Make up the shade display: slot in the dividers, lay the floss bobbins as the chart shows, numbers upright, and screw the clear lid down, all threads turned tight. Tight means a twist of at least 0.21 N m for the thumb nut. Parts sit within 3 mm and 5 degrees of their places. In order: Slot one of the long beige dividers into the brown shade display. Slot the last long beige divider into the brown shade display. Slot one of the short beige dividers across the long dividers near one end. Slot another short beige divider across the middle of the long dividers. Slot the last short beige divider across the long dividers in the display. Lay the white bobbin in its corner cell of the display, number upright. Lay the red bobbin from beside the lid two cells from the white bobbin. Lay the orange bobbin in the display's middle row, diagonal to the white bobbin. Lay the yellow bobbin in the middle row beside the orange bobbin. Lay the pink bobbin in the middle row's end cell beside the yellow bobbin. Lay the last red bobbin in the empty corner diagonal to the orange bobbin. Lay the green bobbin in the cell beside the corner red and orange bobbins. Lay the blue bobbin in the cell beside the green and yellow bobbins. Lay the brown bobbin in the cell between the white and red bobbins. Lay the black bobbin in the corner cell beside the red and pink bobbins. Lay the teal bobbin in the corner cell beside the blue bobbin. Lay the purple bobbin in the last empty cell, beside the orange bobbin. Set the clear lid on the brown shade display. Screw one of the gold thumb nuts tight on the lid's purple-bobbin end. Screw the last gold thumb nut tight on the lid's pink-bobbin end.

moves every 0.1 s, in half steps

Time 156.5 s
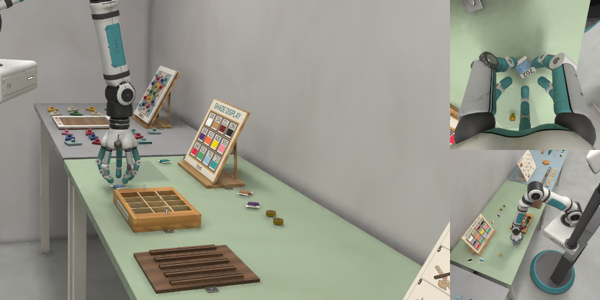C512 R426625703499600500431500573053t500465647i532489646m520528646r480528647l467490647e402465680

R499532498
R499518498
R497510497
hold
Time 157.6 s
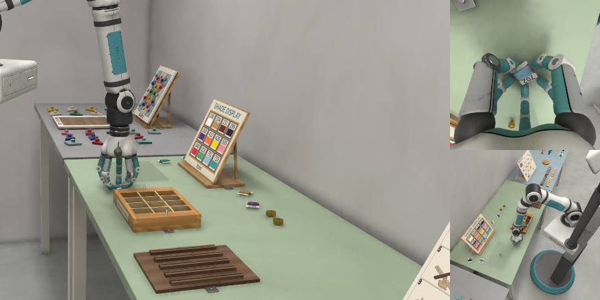C512 R426629702500600500431500573048t500468647i531490646m519526647r481525647l470491647e404469682

Rt500505500i496501500m497496500r503496500l506502500
Rt500501500i496501500m497496500r503496500l506502500
Ri496501500m501500500r500500499l506502500
Ri495501500r499500499l501500499
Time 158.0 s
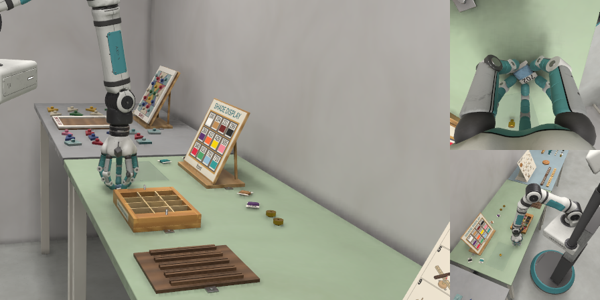C512 R426629703500600500431500573042t500470647i525492647m517523647r484523647l476493648e404469682

Ri495501500m501501499
Rt500503499i498501499m497497499r502497499l505502498
Rt500506497i495502497m494493497r505493497l511503496
Rt500507498i494502497m494492497r506492497l512504496
Rt500506498i493502497r504494498l510503496
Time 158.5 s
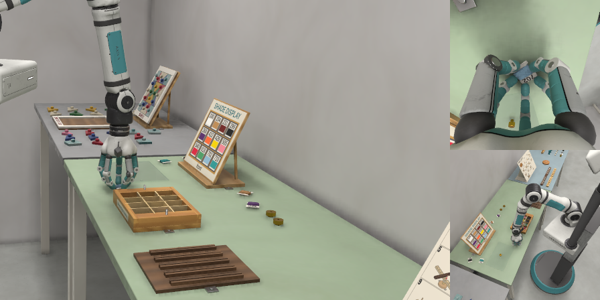C512 R426629703500600500431500573037t500472646i524493646m515521646r485521646l478493647e404469682

Rm498495498r502495498
Ri492501496
Rl510502496
hold
R499496498
R499472498500504500500
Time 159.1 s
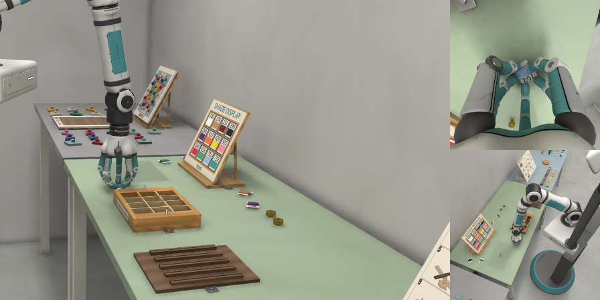C512 R426628702500600500432500573034t500475645i523492646m515521646r486520645l478493647e404469682

R501446490500512498500t500502499i495502498m497496498l508503496
R513428456500540498500i496502498m498497499r501497499l507503497
R527428418500570500500
R540452392500592500500r502497499
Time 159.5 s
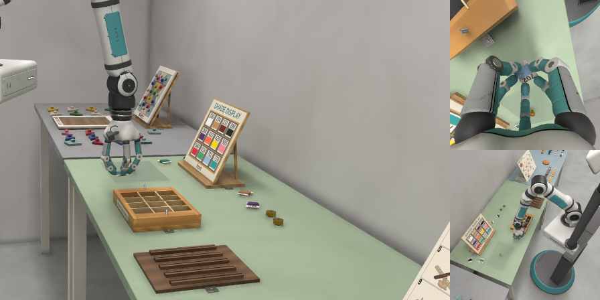C512 R429616694500600500455500589034t500476645i524492646m515521646r486520646l478493647e402457672

R542482383500604500500i494502497m497496498r502496498l508503496
R542496383500608502500i493502497m497495498r503496498l509503496
R539498386500608500500t500501500r503495498
R539498386498606500500
